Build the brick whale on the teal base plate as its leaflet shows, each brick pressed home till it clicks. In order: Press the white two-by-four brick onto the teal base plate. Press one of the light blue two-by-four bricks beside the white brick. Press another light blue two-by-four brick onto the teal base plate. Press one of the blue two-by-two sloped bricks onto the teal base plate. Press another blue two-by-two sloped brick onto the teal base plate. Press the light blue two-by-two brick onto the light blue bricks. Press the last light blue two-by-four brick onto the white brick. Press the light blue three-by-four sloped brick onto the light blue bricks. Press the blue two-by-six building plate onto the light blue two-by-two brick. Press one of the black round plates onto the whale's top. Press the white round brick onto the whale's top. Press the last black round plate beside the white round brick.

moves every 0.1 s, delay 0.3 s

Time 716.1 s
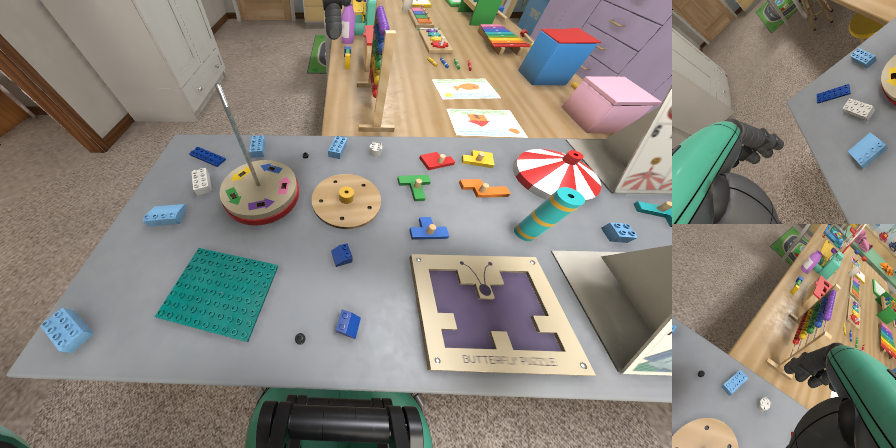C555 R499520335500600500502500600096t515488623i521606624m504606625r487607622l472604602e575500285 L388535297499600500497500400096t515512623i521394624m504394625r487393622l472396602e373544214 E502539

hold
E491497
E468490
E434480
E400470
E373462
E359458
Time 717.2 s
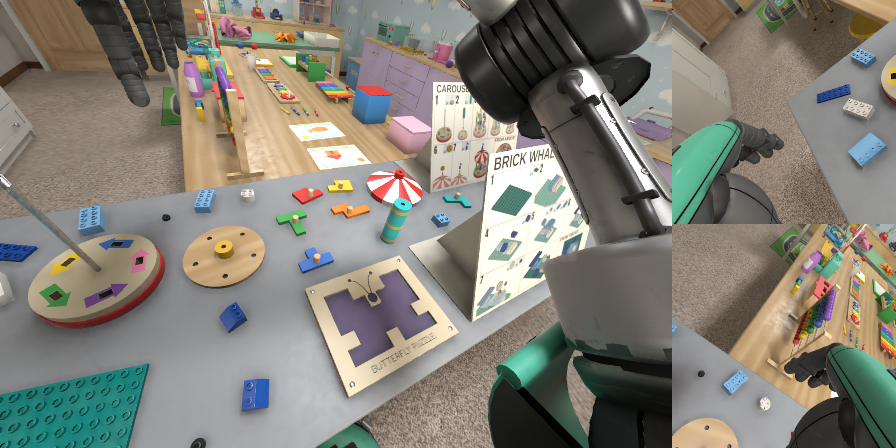C542 R444523317500600500449500586096t515488623i521606624m504606625r487607622l472604602e536504315 L370539227499600499550500413096t515512623i521394624m504394625r487393622l472396602e401548148 E469529

hold
hold
hold
hold
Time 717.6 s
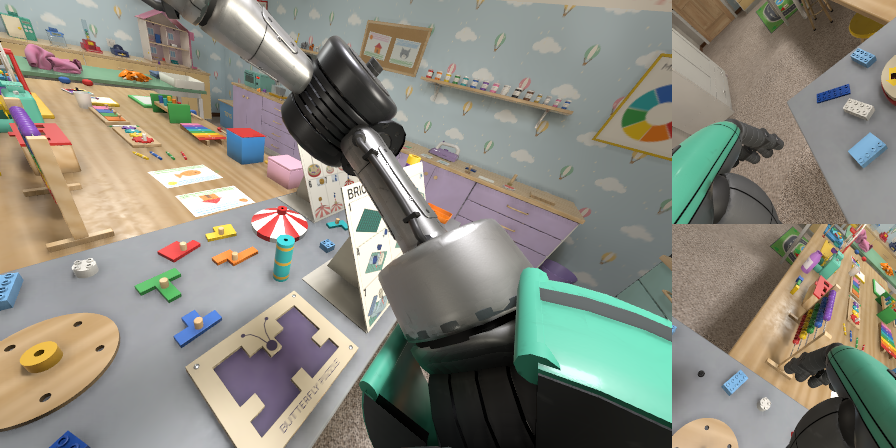C530 R416527288500600500420500560096t515488623i521606624m504606625r487607622l472604602e501508321 L382543176500600499580500440096t515512623i521394624m504394625r487393622l472396602e441552115 E446522

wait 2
B500500499
B497503492
B493507480
R501499499 B487513465
L501499498 B483518451
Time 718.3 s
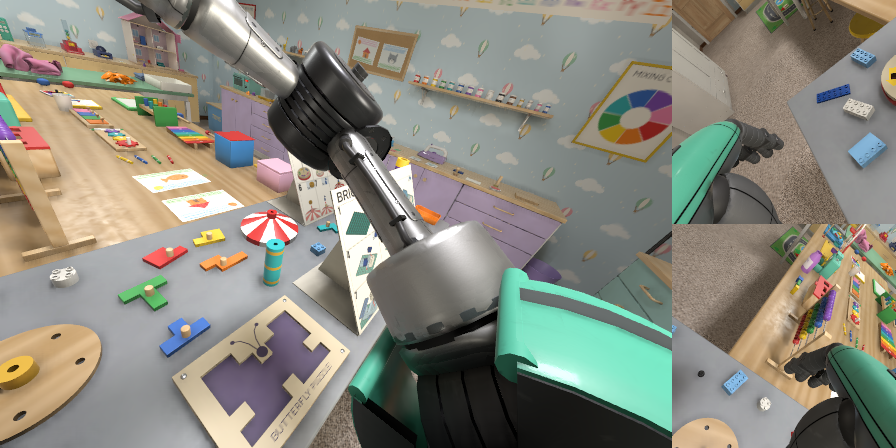C530 R414527286500600500419500558096t515488623i521606624m504606625r487607622l472604602e499508321 L383543173500600499581500441096t515512623i521394624m504394625r487393622l472396602e444552114 E445522

B479523439
B477526431
B475528426
B474529423
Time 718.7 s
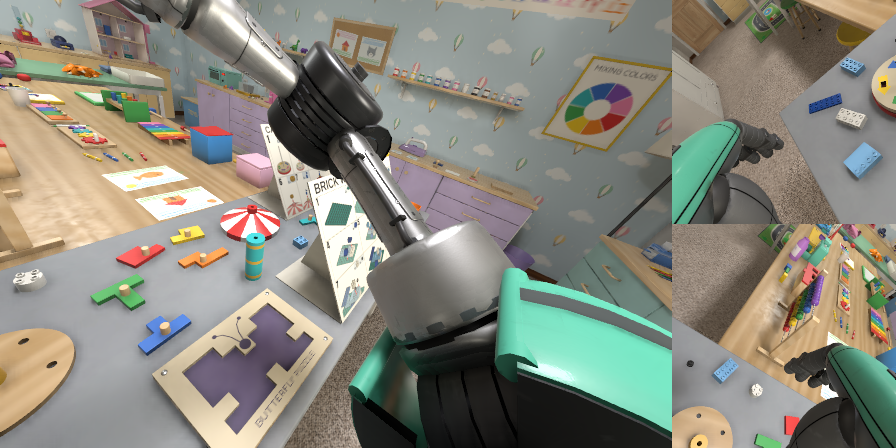C530 R414528286500600500419500558096t515488623i521606624m504606625r487607622l472604602e499508320 L383543173500600499581500441096t515512623i521394624m504394625r487393622l472396602e444552113 E445522

B474529424
B476527428
B479524436
B482520447
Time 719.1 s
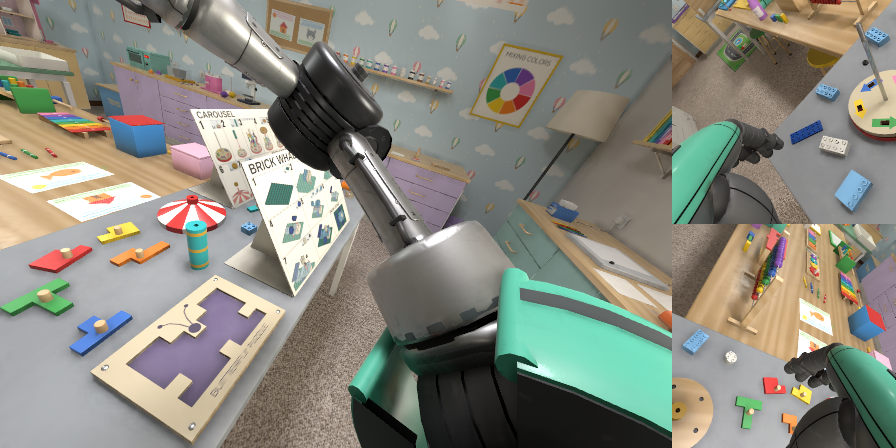C530 R414527286500600500419500558096t515488623i521606624m504606625r487607622l472604602e499508321 L383543173500600499581500441096t515512623i521394624m504394625r487393622l472396602e444552114 E445522

B486515460
B491509474
hold
hold
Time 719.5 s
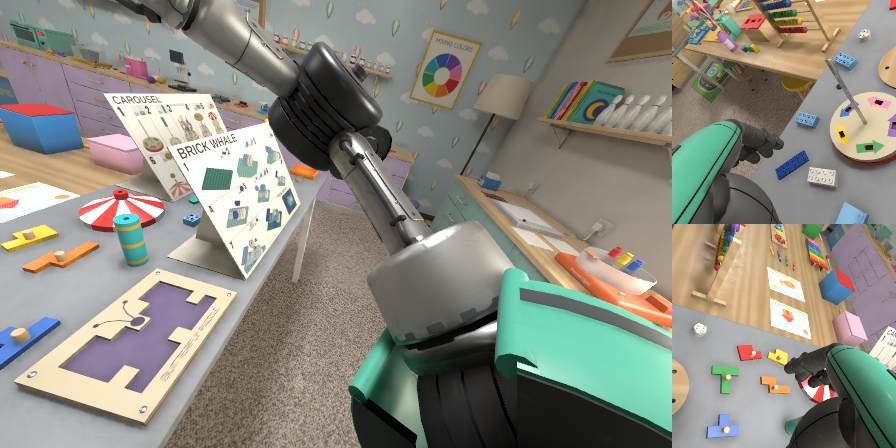C530 R414527286500600500418500558096t515488623i521606624m504606625r487607622l472604602e499508321 L383543173500600499581500441096t515512623i521394624m504394625r487393622l472396602e444552114 E445522

hold
hold
hold
E503500
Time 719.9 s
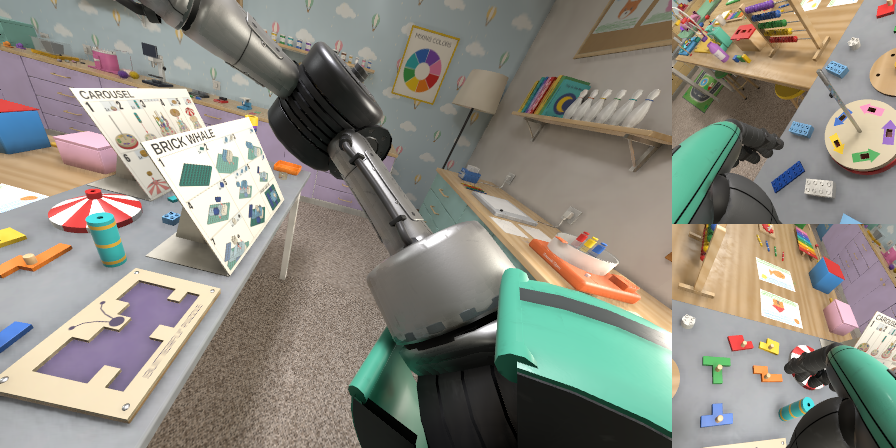C530 R414527286500600500419500558096t515488623i521606624m504606625r487607622l472604602e499508321 L383543173500600499581500441096t515512623i521394624m504394625r487393622l472396602e444552114 E445522

E518502
E547505
E582508
E614511
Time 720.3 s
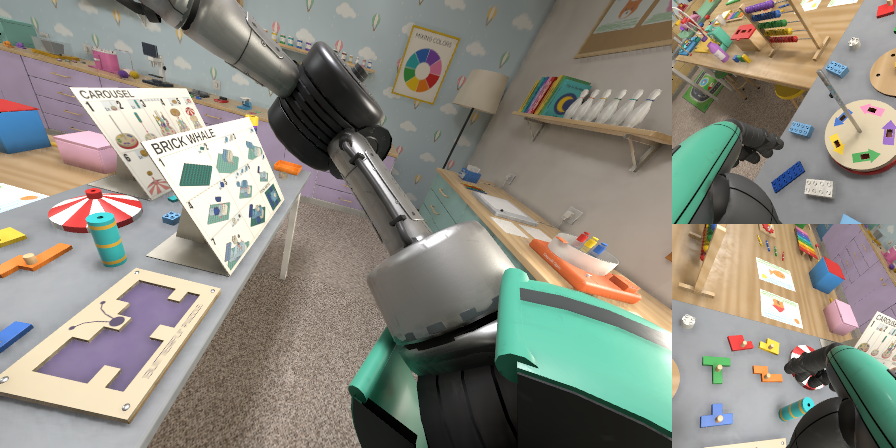C530 R414527286500600500419500558096t515488623i521606624m504606625r487607622l472604602e499508321 L383543173500600499581500441096t515512623i521394624m504394625r487393622l472396602e443552114 E445522

E636514
E646515
E641514
E623512
